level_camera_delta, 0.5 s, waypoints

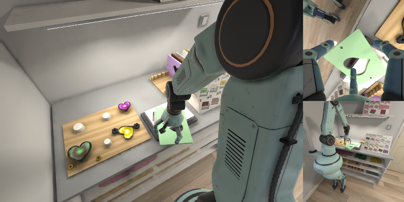R 86 584 362, -3 100 -3, -46 1 89, 104, tips 0 -60 147, 52 30 147, -52 30 147. Base. Head -27 46. Camera 1561, 0 72 69, 100 0 0

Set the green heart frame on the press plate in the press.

R494508504503497498501i500500500m500500500 B500500500 E500501
